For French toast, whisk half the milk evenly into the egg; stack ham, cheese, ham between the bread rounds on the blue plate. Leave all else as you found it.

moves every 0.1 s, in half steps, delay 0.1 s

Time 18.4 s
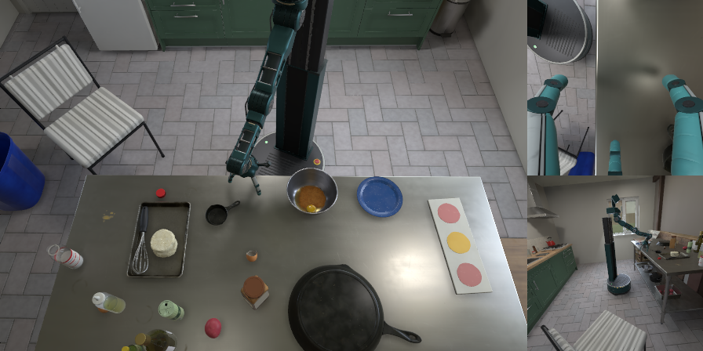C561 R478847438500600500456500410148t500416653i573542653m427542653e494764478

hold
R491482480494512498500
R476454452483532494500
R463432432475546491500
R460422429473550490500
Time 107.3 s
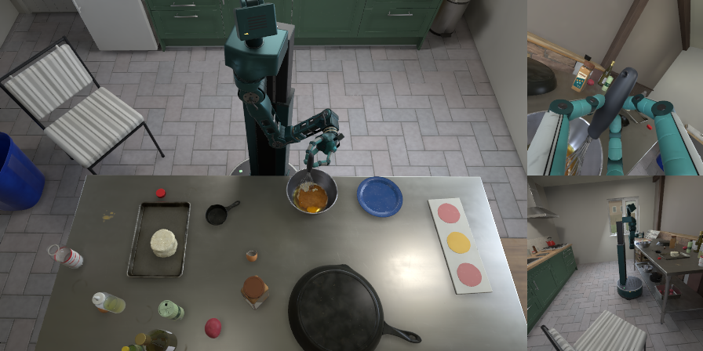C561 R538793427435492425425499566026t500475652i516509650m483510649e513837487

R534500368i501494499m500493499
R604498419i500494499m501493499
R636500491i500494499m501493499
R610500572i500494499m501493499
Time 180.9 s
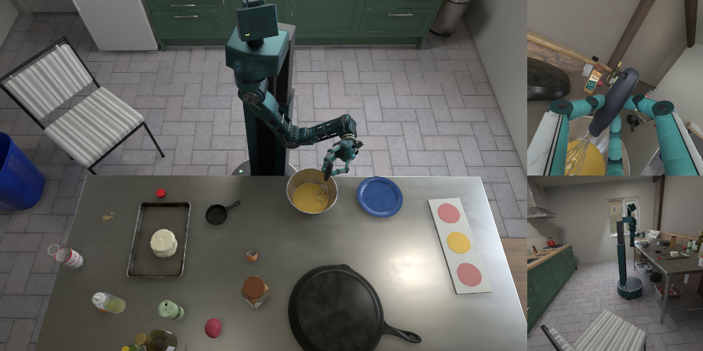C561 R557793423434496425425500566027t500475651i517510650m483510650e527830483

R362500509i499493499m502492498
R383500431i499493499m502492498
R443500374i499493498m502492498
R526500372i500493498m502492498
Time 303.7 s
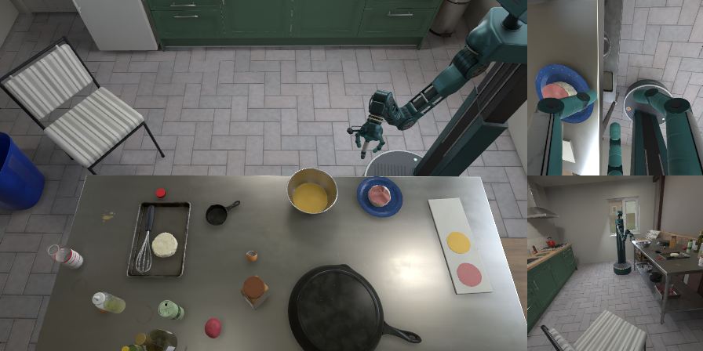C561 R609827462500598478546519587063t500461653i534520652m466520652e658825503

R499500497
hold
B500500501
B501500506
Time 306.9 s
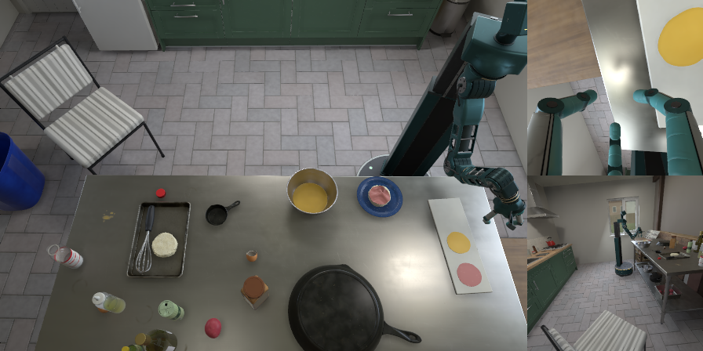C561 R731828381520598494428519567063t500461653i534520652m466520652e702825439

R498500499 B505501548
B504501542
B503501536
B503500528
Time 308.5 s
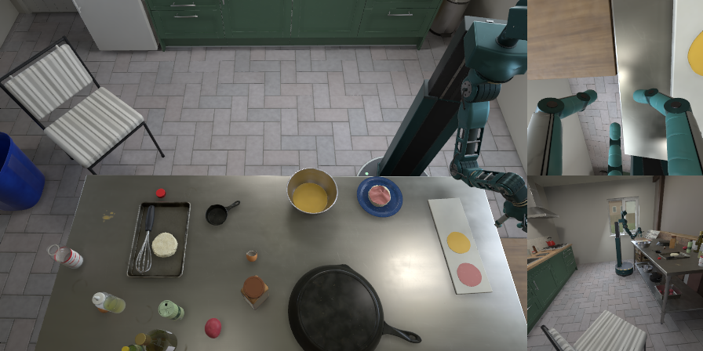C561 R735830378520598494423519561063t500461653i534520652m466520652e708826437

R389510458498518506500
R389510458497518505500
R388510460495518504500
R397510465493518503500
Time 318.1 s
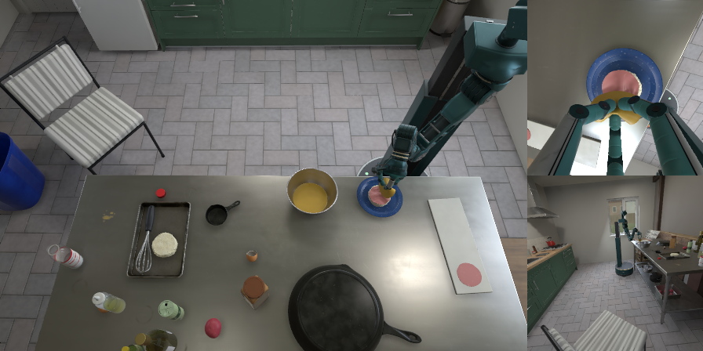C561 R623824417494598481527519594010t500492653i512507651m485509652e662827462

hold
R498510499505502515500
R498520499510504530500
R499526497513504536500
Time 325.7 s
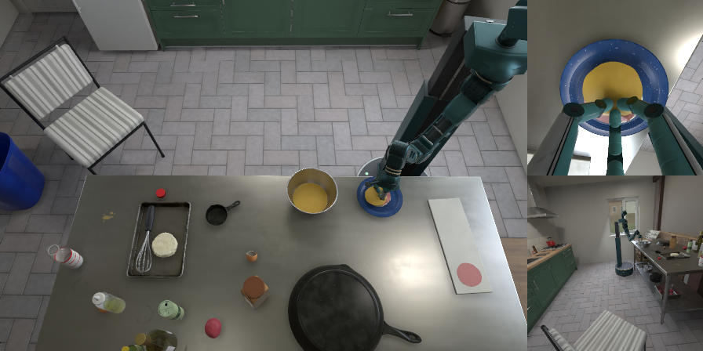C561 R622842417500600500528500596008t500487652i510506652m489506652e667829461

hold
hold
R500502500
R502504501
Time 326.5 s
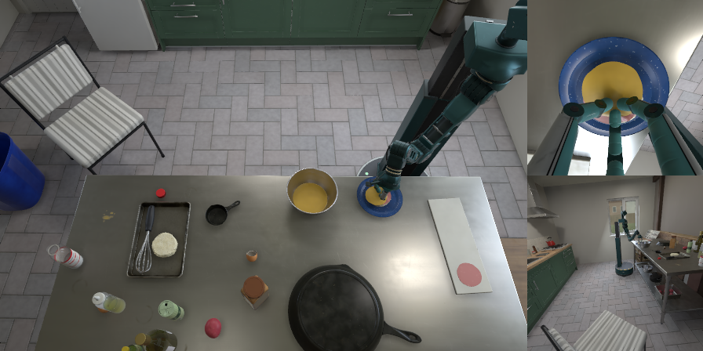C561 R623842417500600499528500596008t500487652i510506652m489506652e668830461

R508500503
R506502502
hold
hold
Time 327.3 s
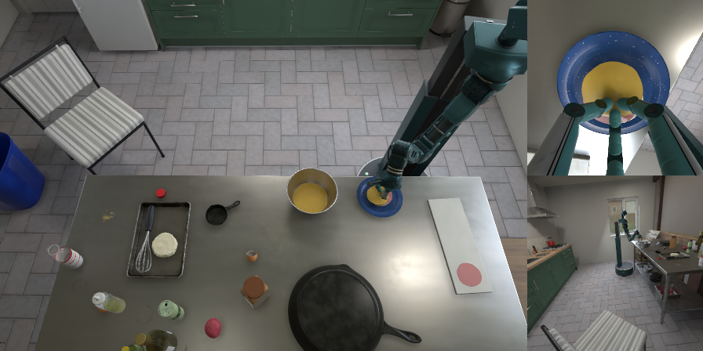C561 R625842418500600499528500596009t500487653i511506653m489506653e669830462

R500498500i501501500
R500492500e500492500
R500478500e500478500
R500462500e500462500
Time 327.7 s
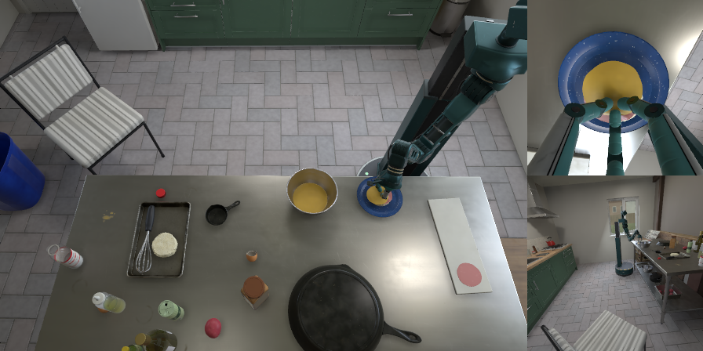C561 R625841418500600500528500596010t500487653i512507653m488507653e669830462

R500448500e497452498
R500442500i499500500e495450497
R500450500e497452498
R500456500e500456500
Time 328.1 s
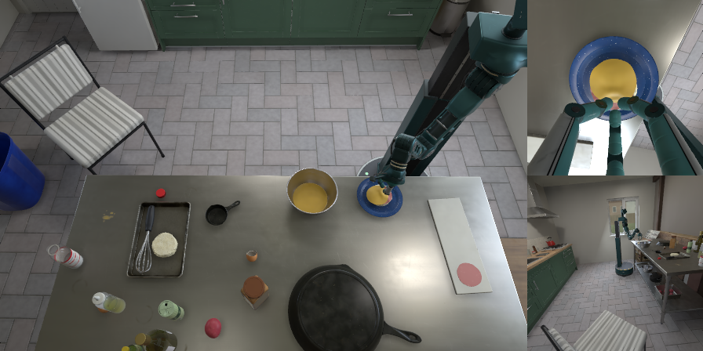C561 R625830418500600499528501596010t500487653i512507653m488507653e668821461

R500458500e500456500
R500454500e500456500
R500456500e500456500
R500462500e503458502
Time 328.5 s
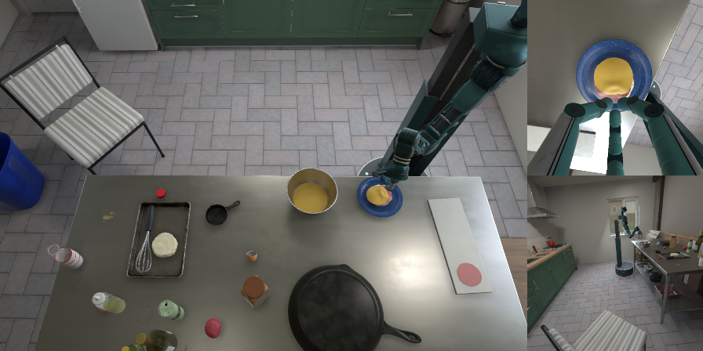C561 R625821418500600499528500596010t500487653i511506653m488507653e668812461

R500474500e508464505
R502488501
hold
hold
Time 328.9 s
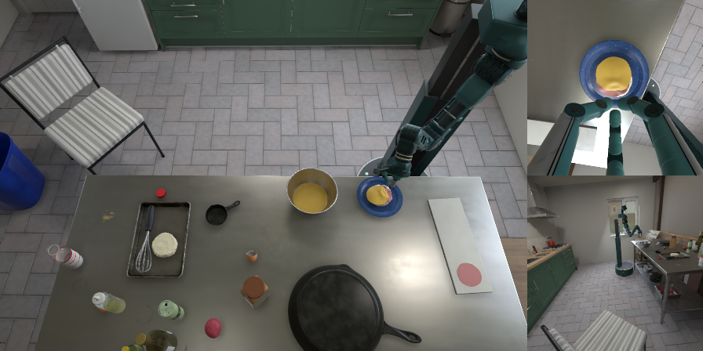C561 R625817418500600500528500596010t500487653i511506653m488507653e669805462

hold
hold
R503504499501488506500t500498500i502501500m498501500
R504510500502478511500m499501500
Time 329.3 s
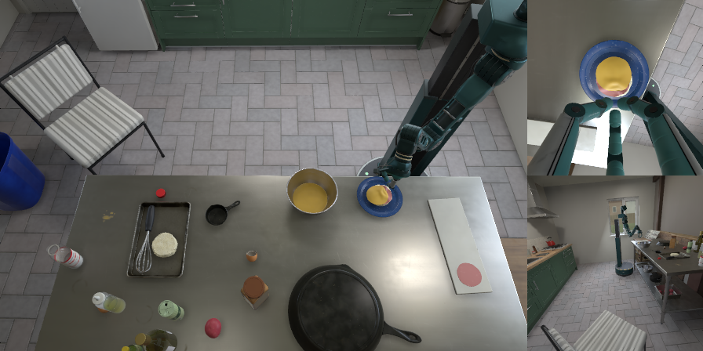C561 R625817418500600500527500596010t500487653i511506653m488507653e669805462

R507514500504472512500t500494499i505503500m496503499
R507516500502470511500t500499499i501501500m499501499
R506516502502470511500t500494500i505503500m495503500
R505514503501472513500t500498500i502501500m498501500
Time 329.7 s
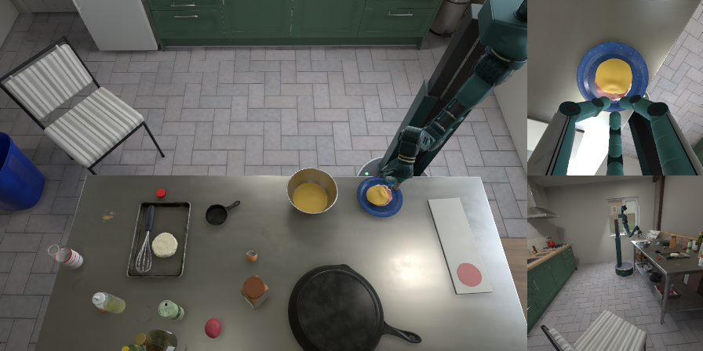C561 R626820418492600501507500600017t500483652i514508653m486508652e672806463

R508514503503472514500t500493500i507504500m493504500
R506514502503472514500t500498500i502501500m498501500
R506514502502472511500t500494500i506503500m494503500
R506516502502472511500t500498500i502501500m498501500
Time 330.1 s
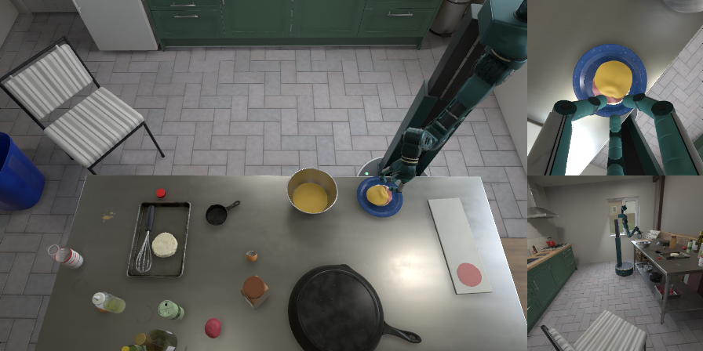C561 R627823418482598500487497599028t500477653i519511653m481511652e675808465

R506516502502472511500t500493500i507504500m493504500
R506514502504470512500t500498500i502501500m498501500
R506514502504470512500t500493500i506503500m494503500
R508514503501472513500t500498500i502501500m498501500
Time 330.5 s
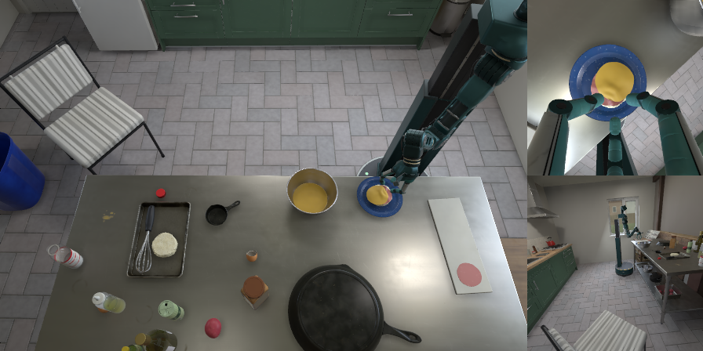C561 R628826419474596498467493594039t500472653i524514653m476514652e679810467

R508516503501472513500t500493500i506504500m494504500
R506514502502472511500t500498500i502501500m498501500
R506516502504472512500t500493500i506504500m494504500
R506514502504472512500t500498500i502501500m498501500
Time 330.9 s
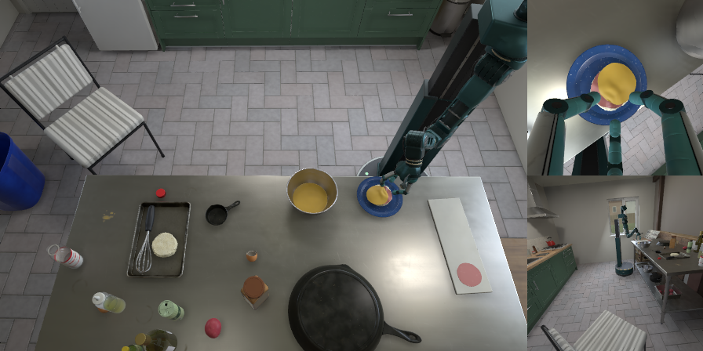C561 R629829419466594493450488586050t500466653i529517653m471517652e682811469

R506516502504472512500t500493500i506504500m494504500
R505514503502472511500t500498500i502501500m498501500
R505514503501472513500t500494500i506504500m494504500
R505514503502472511500t500493500i507504500m493504500
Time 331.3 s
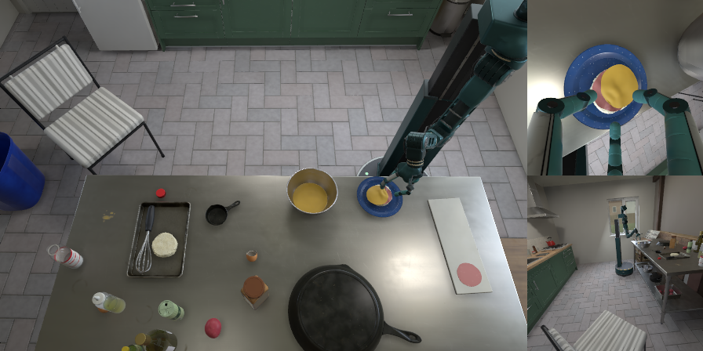C561 R630832419460591488435481573061t500461653i534519653m466519653e685812472

R503510502503482507500
R502504501501494503500
hold
hold
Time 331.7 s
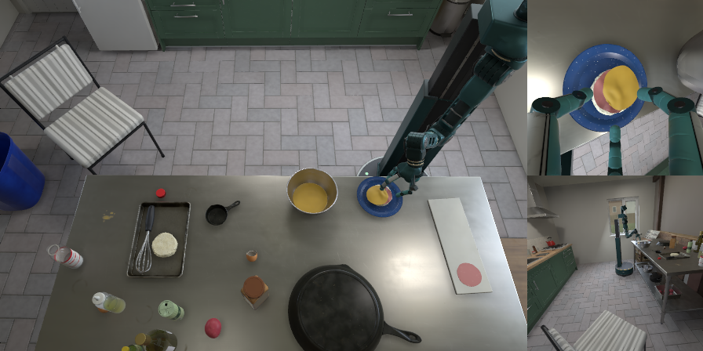C561 R630834419457589484428477566076t500454653i540523653m460523653e688813473

R498510499502500494500
R498520499505500489500
R498528499507500485500
R498528499505500484500
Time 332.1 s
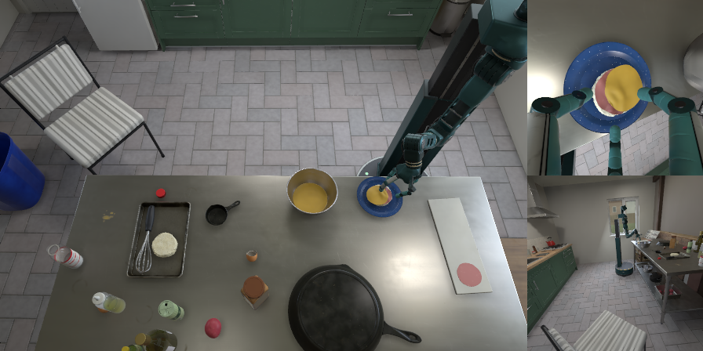C561 R630836419462591486427480566076t500454653i540523653m460523653e687813473

R498524499503500488500
R497522501504500490500
R497520501503500492500
R498518499503500492500
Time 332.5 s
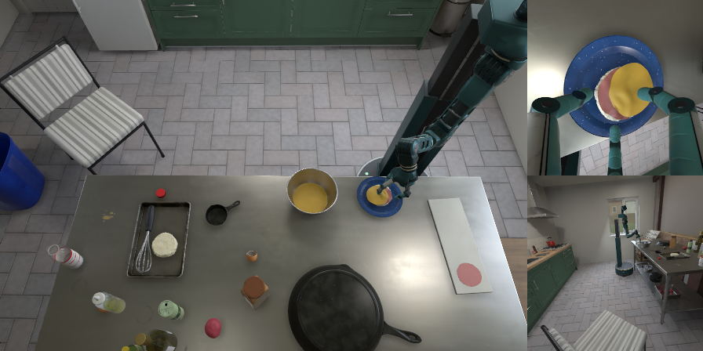C561 R630842419470595489426484565076t500454653i540523653m460523653e684812471

R498518499502500494500
R498516499503500495500
R498510499
R500504500
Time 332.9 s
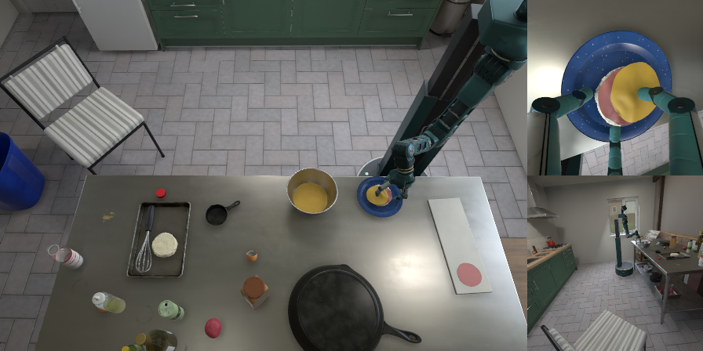C561 R630845419474596490425486565076t500454653i540523653m460523653e683812471

hold
hold
R497500498
R495500497t500501500i499500500m501500500
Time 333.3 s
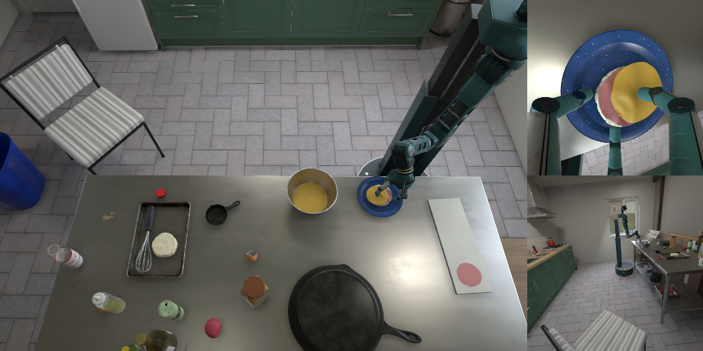C561 R630845419474596491425486565076t500454653i540523653m460523653e683812471

Rt500504499i495497499m505497499
R502500501499500502500t500502500i498499500m502499500
R505500503498500503500t500502500i497498500m503499500
R508500503498500503500t500507499i492495499m508496499
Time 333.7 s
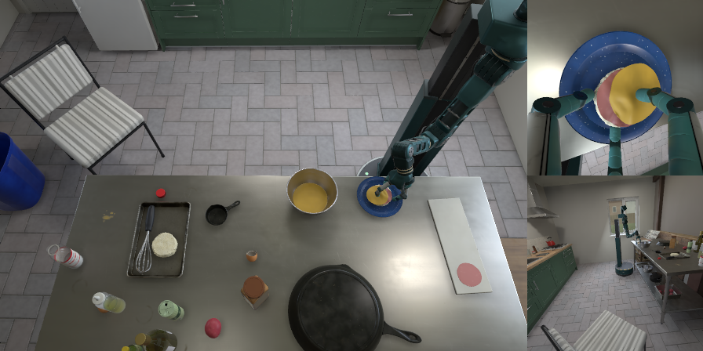C561 R629845419473596490425486565071t500456652i538522652m462522652e682811471

R506500502498500503500t500511498i486492497m513492497
R504500500t500512497i485491496m515491496
R502500501499500502500t500509499i490494498m510494498
R502500501t500505500i496498500m505497500
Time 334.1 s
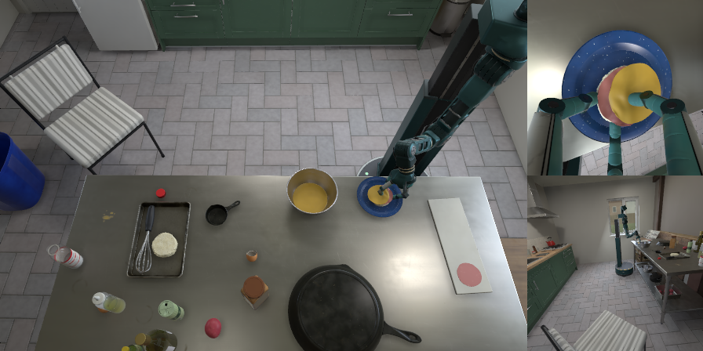C561 R630845419471595489425485565045t500467650i525515650m474515650e684812472

Ri500500501m501499501
Rt500501501
Ri501500501m500500501
Ri501501501
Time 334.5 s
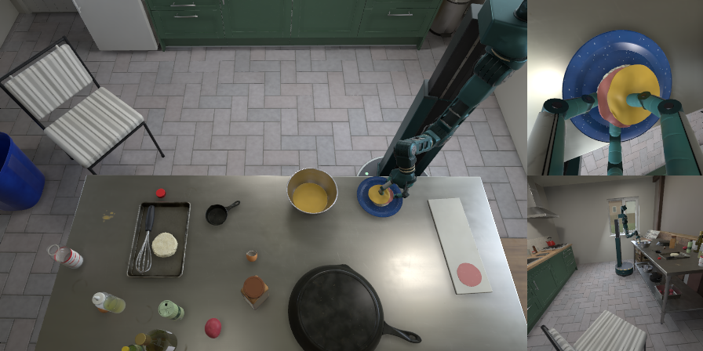C561 R631845420471595489426485565043t500469652i524514651m474515651e685812472

hold
hold
R498502499
Rm501500500
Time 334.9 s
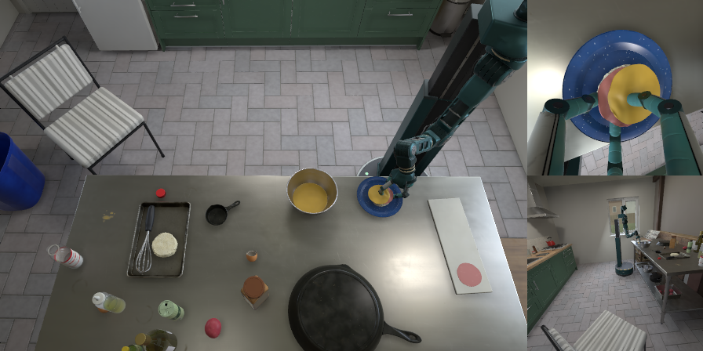C561 R631845420471595489426485565044t500469652i525515651m473516652e685812472

Ri501501501
hold
hold
R506500502t500499500i502501500m499500500
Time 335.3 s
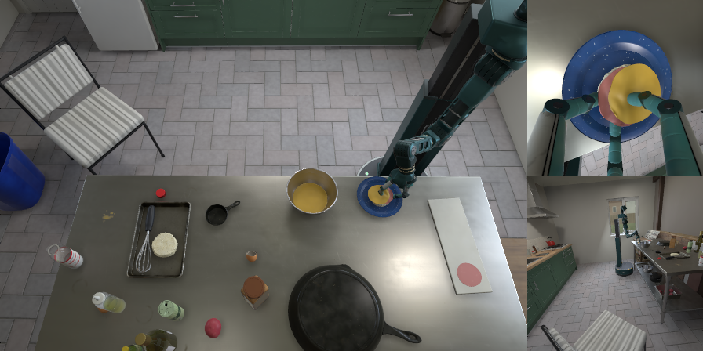C561 R630845419471595489426485565045t500469652i526515652m473516652e685812472

R511498505t500498500
R516490505501500503500t500492500i507504500m494504500
R512480503500500504500t500497500i503502500m497502500
R508466503497500508500t500493500i507504500m494504500
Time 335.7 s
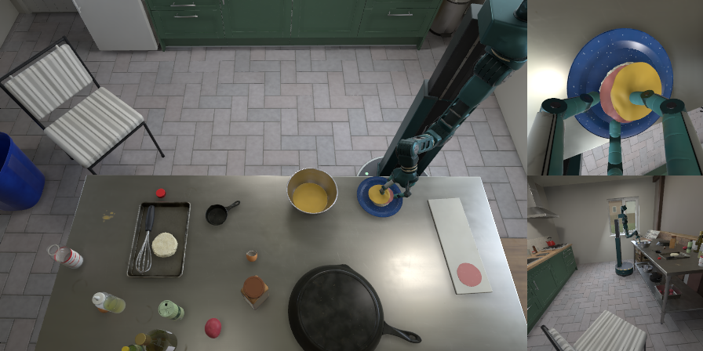C561 R633844420470595489426484565054t500464652i530517652m470518652e686813473

R503458499497500512500t500499500i502501500m499501500
R502454494494492520500
R503458483495482527500t500502500i498499500m503498500
R509480470500468531500t500501500
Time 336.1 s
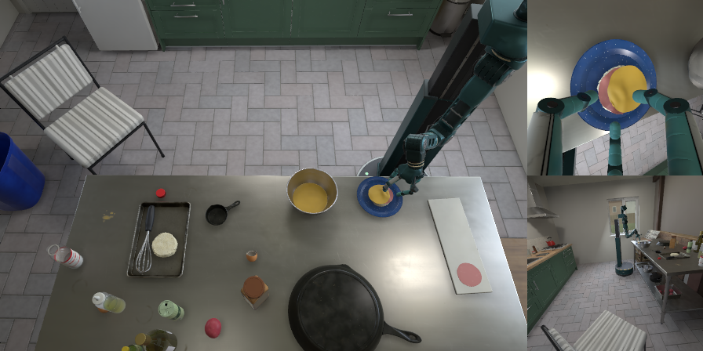C561 R633835419460590484426478563060t500462652i533519652m467519653e688813473

R515502457503456528500t500504499i494496498m507496498
R518512450506450528500t500503500i497498500m502499500
R519512448506448528500t500503500i496498500m504498499
R522508447506448528500t500500501i501500501m498501501
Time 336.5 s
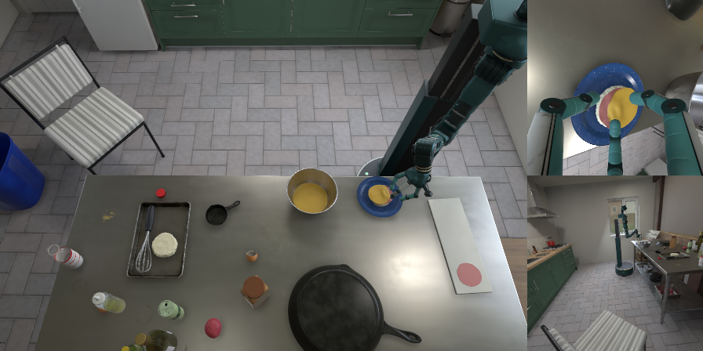C561 R636835410449581472416460537050t500466652i529517652m472516652e691814473

R523508448506448528500t500501500i498499500m502499500
R523506448505448527500t500500501i501501501m498501501
R523504448505448527500
R524502447503448528500
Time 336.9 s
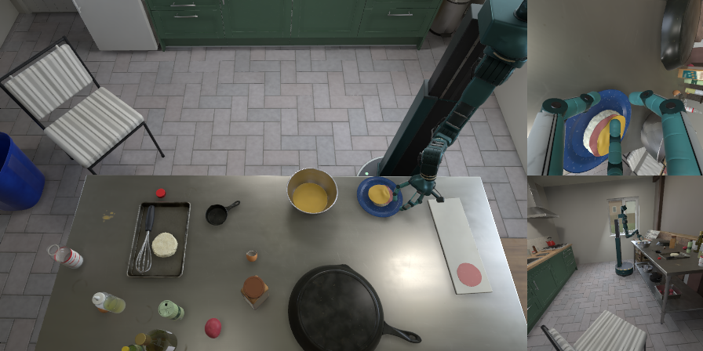C561 R640836399447572456418443504050t500466652i529517652m472516652e693814472

R527502446503448528500
R529500447505448527500
R529498447505446529500
R528500449505446529500
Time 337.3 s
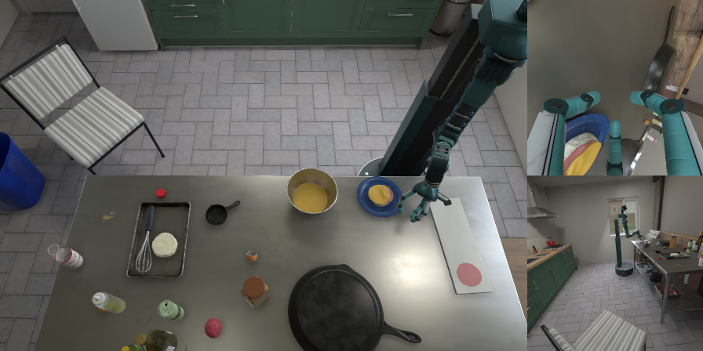C561 R646836387453564439436428474051t500466653i529517653m471517653e694813470

R529500450503448528500
R529498450505448527500
R534498450506448528500
R533496452505448529500
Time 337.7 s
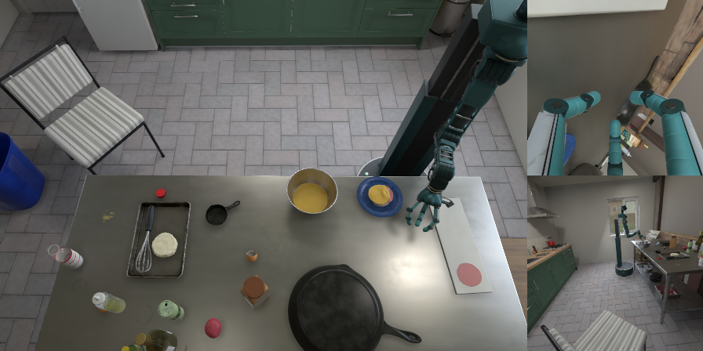C561 R652836377467558426466419453051t500466653i529517653m471517653e694813467

R534498453505448529500
R533498455505448529500
R532496457505450529500
R533498459508450529500
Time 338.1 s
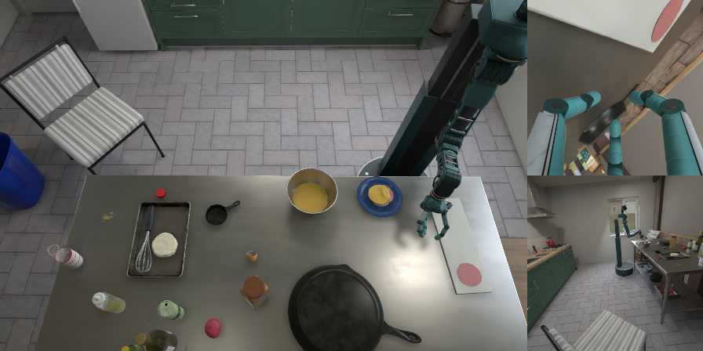C561 R660835367484555418503418443051t500466653i529517653m471517653e693812462

R532498461508450529500
R532498464508448529500
R532500464507448530500
R531500465507450530500
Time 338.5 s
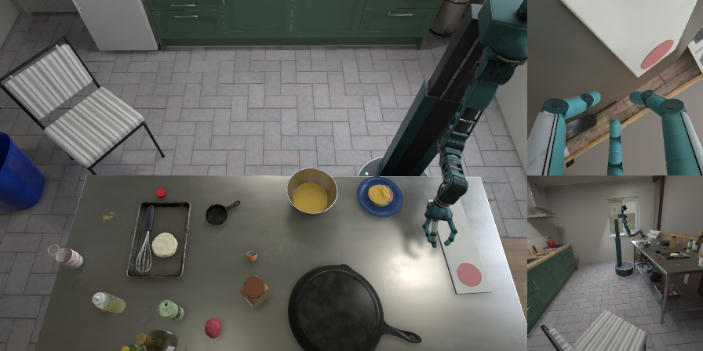C561 R667835359502559419540425447051t500466653i529517653m471517653e693810456

R529498469508450529500
R530498472510450530500
R530500472510450530500
R527502472509450531500
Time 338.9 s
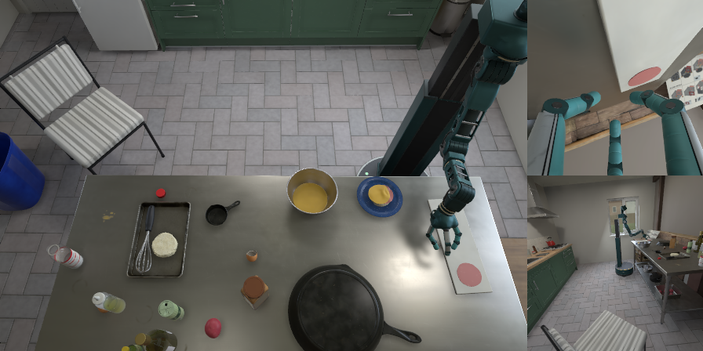C561 R674835352517566426571440463051t500466653i529517653m471517653e693807450

R525500476509452531500
R525500476510452532500
R524500477511452531500
R523500479511450531500
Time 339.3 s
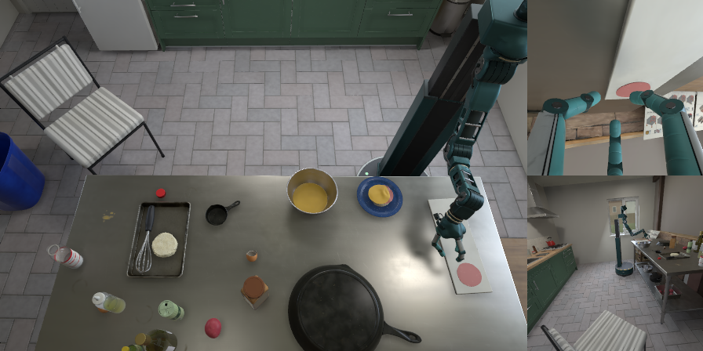C561 R679836348525575439591460488051t500466653i529517653m471517653e694804444

R522498481511450531500
R522500481510452532500
R520498480509452531500
R522498481509452531500
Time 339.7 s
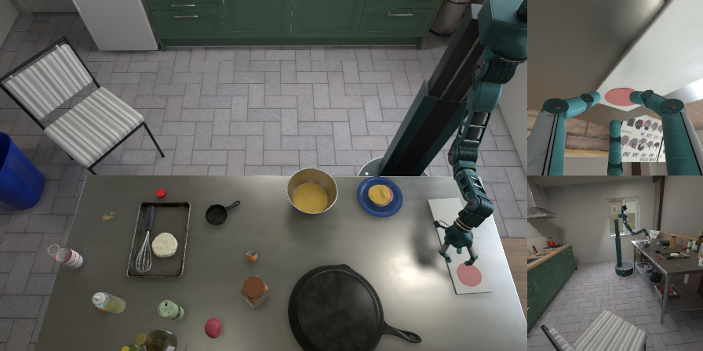C561 R684836344526585455596481520051t500466653i529517653m471517653e695800437

R519498481510452532500
R522498481510452532500
R522496481509452531500
R523496479509450531500
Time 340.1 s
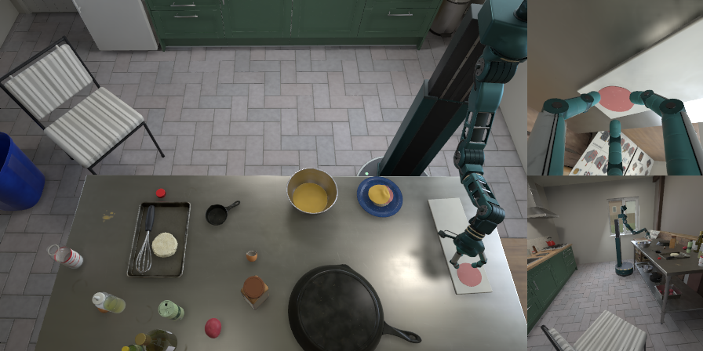C561 R688836340519593470586500551051t500466653i529517653m471517653e698797432

R524494477509450531500
R527494477507452533500
R527494477506452532500
R527494479505456529500
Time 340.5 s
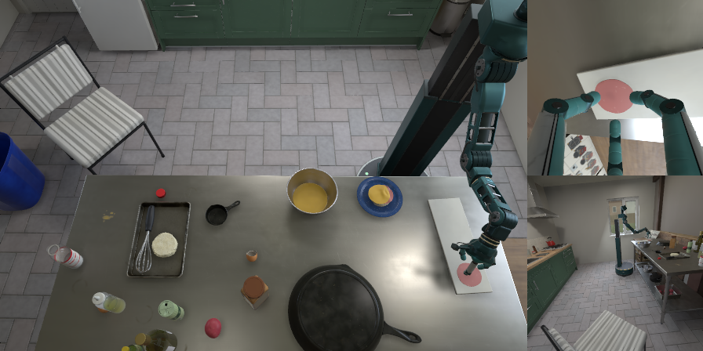C561 R693835336505598480561513578051t500466653i529517653m471517653e701793427

R525494480504462524500
R520496487503474518500
R510498492501484510500
R505500496500492504500
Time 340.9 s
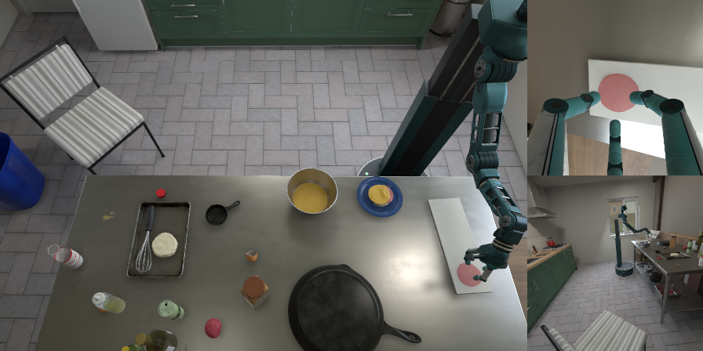C561 R697834332493598483538519591051t500466653i529517653m471517653e705790424

hold
hold
hold
hold
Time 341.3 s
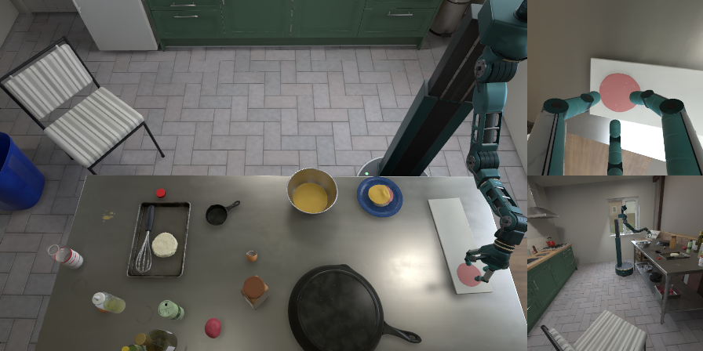C561 R697834332493598482536519591051t500466653i529517653m471517653e705790424

R501524506513500494500
R505550508525500490500
R503560507527500491500
R504554505520500491500
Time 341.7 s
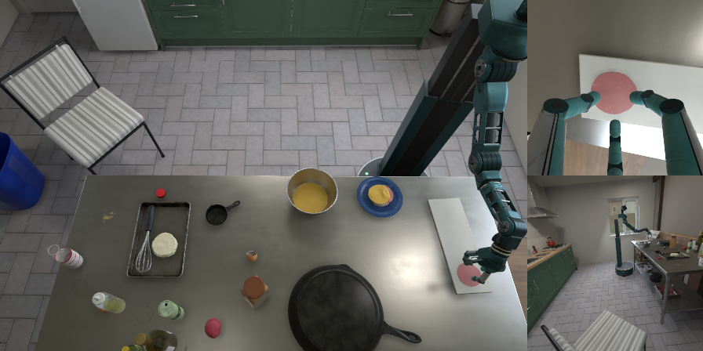C561 R698841333497600493536507593051t500466653i529517653m471517653e704786420

R502542504510500495500
R501528503
hold
R501510503t500499500
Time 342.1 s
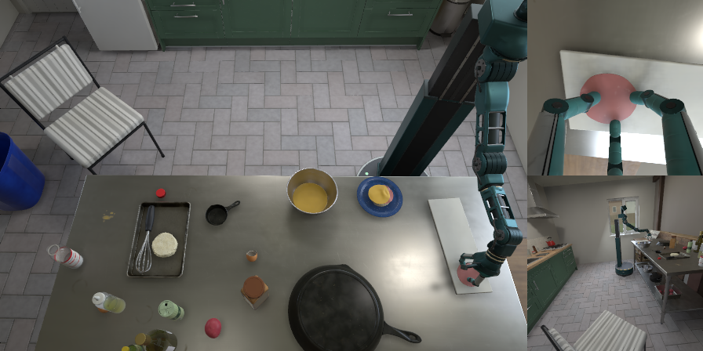C561 R698847334500600500536500593051t500466653i529517653m471517653e704780416

Rt500507500i495497500m505497500
Rt500512500i490494500m510494500
Rt500513500i489494500m511494500
Rt500514499i489493499m511493499
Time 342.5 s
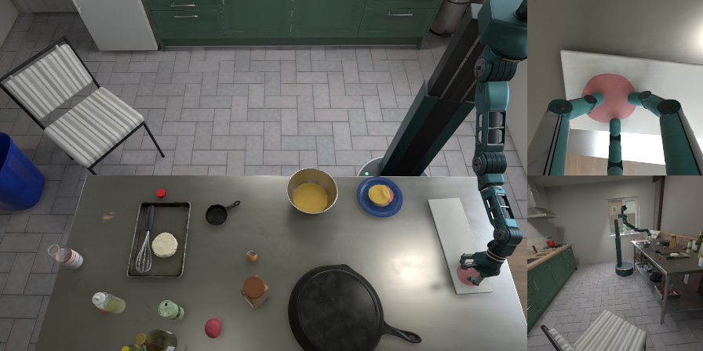C561 R698847334500600500536500593040t500473653i525514653m475514653e704780415

Rt500514499i489493499m511493499
Rt500507500i490494500m510494500
Rt500507497i492496497m508496497
Rt500514493i484491491m515491491
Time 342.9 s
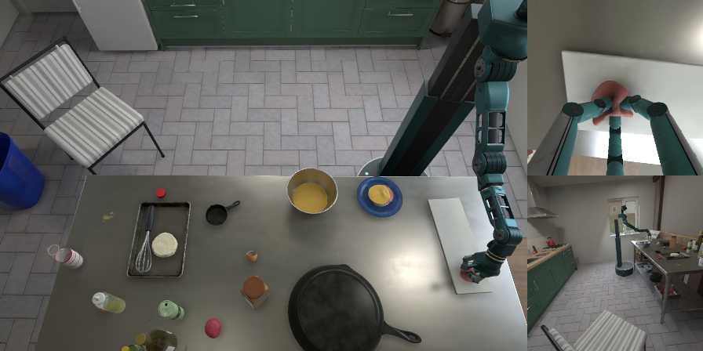C561 R698847334500600499536501593013t500485653i513507653m487507653e704780416

Rt500519490i480488486m520488486
Rt500516492
Ri483490489
hold
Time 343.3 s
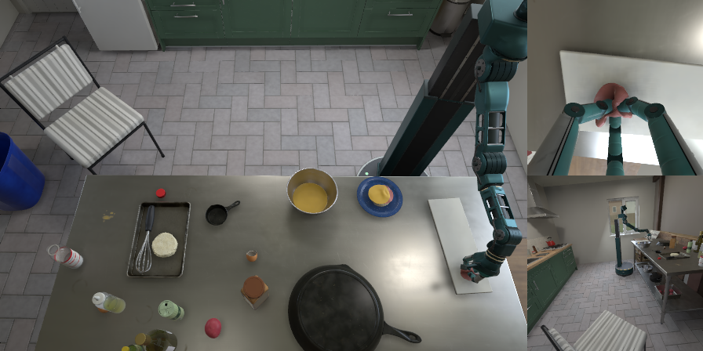C561 R698848334500600500536500593004t500490651i509505650m491505650e704780416

R501506503
hold
hold
hold
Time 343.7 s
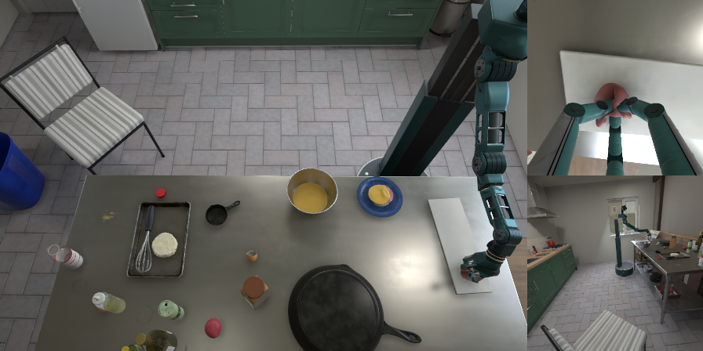C561 R698848334500600500536500593004t500490651i509505650m491505650e704780416

hold
R501492503
R501478503
R500464500496500502500
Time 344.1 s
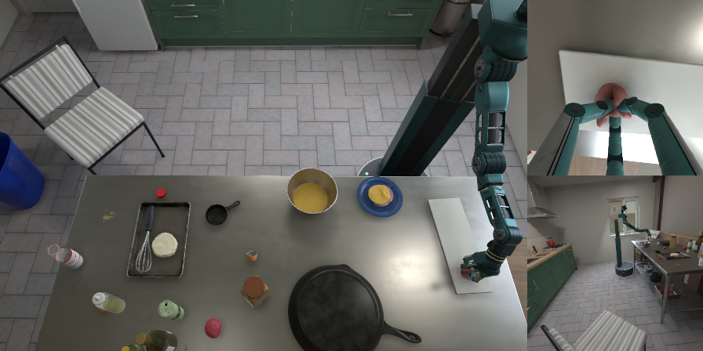C561 R698847334500600500536500593004t500490651i509505650m491505650e704781416

R500456500491500504500
R498444503483506504500
R493438507481512504500
R488458511488522497500
